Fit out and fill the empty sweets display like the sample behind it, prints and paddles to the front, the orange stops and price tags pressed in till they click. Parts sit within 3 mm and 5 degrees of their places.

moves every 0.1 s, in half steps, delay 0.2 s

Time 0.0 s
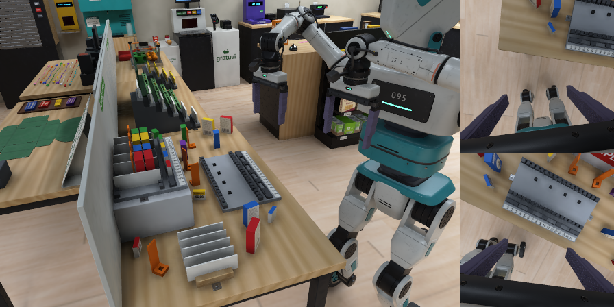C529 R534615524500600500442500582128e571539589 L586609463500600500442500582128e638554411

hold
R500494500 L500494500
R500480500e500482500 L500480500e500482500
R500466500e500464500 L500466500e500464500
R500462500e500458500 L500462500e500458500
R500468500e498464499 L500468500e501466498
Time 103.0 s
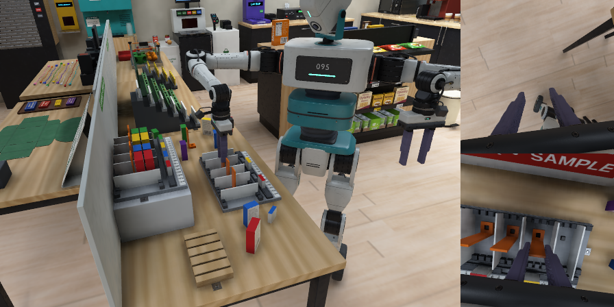C529 R490657520500600499469501595031e463577589 L648639475501600493401500487054e717578507

R500500500
hold
hold
hold
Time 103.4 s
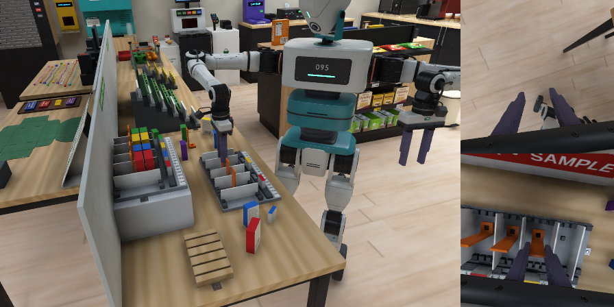C529 R490657520500600499469501595031e463577590 L648638474501600493401500487054e717578507

hold
R500498500
R500490500
R500480500
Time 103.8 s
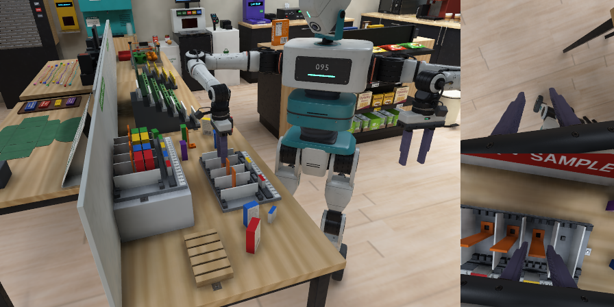C529 R490657520501600499469501595042e463577590 L648638475501600493401500487054e717578507

R500462500
R500446500
R500432500
R502430501
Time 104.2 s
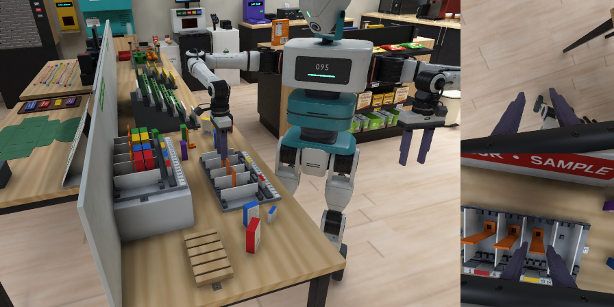C529 R490652520501600499469501595042e463576591 L648638475501600493401500487054e717578507

R502454501
hold
hold
hold
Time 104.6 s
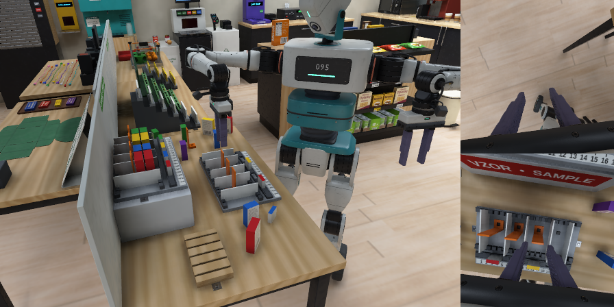C529 R490639520501600499469502595042e463573591 L648638475501600493401500487054e717578507

hold
R500500500
B503500493
B507500482
B512500468
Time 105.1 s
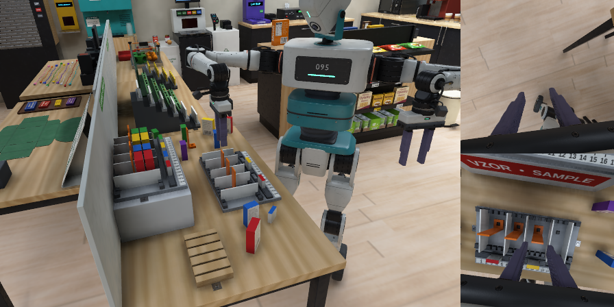C529 R490639520501600499470501595042e463573591 L648638474501600493401500487054e717578507

R497502501 B517499456
L496500498 B521499446
B524499438
R498500499 B527498432
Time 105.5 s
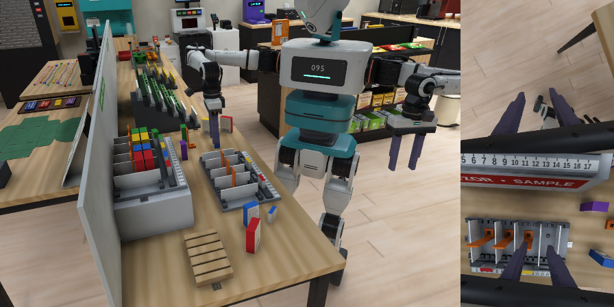C529 R481638528501600499480501598042e462573599 L633638464500600493400500498054e707578493

R499500502 B528498428
B528498427
B528498428
B527498431
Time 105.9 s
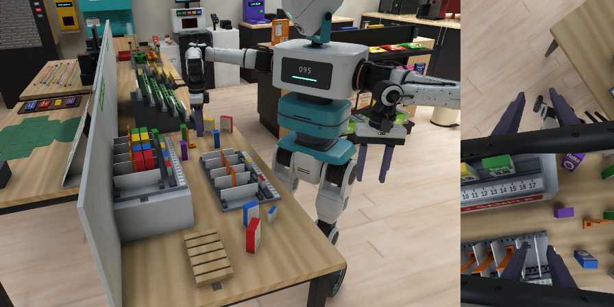C529 R466639544501600499502501600042e463573618 L600638450499600493402500519054e680578462

B524499437
R500500500 B521499446
B517499456
R501500498 L502500501 B512499466
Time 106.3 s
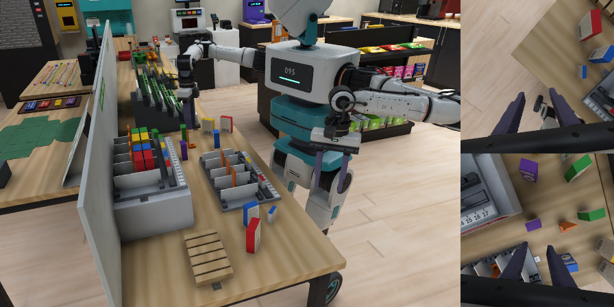C529 R455639562500600498522501598042e467573636 L567638442497600493408500539054e647578437

B508500479
B503500492
R501498498 L503500497
L503500499
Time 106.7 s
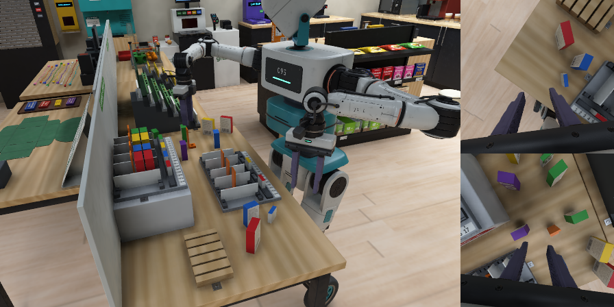C529 R451639571500600498531502595042e471573644 L553638442497600494412500547054e628578428

R500500500
hold
L500500500
hold
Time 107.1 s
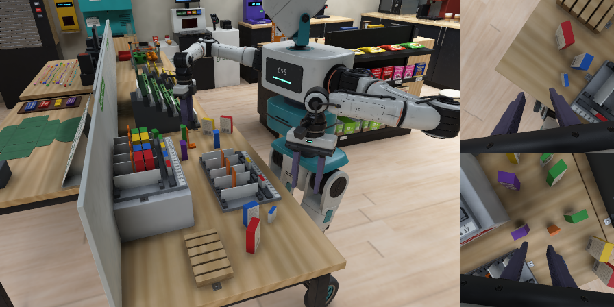C529 R452639571500600499531501595042e471573644 L553638442497600494412500547054e628578428

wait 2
R495504511500524500506
R493506521500550500500
R493506521500566500500
R494504517500574500500
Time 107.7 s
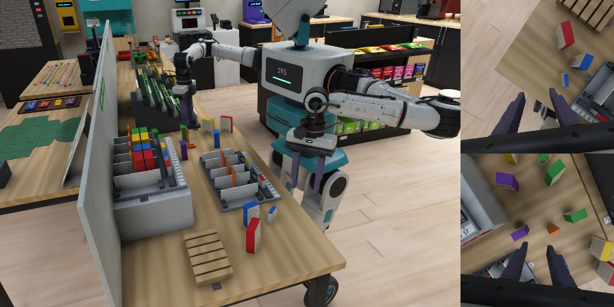C529 R451639572500600499538501593042e471573645 L553638442497600494412500547054e628578428

R496504514500576500500
R496504514500576500500
R495504515500578500500
R493504515501578498500e506496507
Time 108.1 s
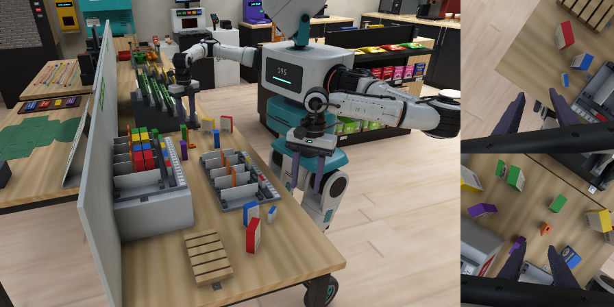C529 R450640576499600499580501560048e473574648 L553638442496600494412500547054e628578428

R496506514501578498500e506494507
R494506513500578500500
R496506514500578500500
R496508514500578500500
